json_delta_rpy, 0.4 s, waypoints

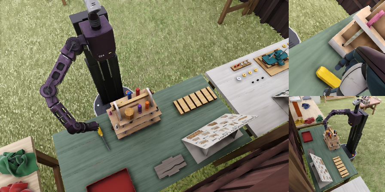R 444 -274 60, 0 -1 -100, -7 100 -1, 26, tips 13 13 104, 13 66 105, 5 37 63, -8 34 56, -18 33 50. Base. Camera 994 -180 1300, -43 24 -87, 47 88 1

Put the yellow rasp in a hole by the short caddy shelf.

{"arm": {"position": {"x": -6.7, "y": 19.5, "z": -30.9}, "rotation": {"roll": 0.1, "pitch": 0.0, "yaw": 0.5}, "thumb": {"thumb_x": 0.1, "thumb_y": 0.3, "thumb_z": 0.1}, "index": {"index_x": 0.0, "index_y": 0.2, "index_z": 0.0}, "middle": {"middle_x": 0.0, "middle_y": 0.0, "middle_z": 0.1}, "ring": {"ring_x": 0.2, "ring_y": 0.0, "ring_z": 0.5}, "little": {"little_x": 0.6, "little_y": -0.2, "little_z": 0.4}}, "base": {"forward": 0.0, "left": 0.2, "turn_left": 0.0}}
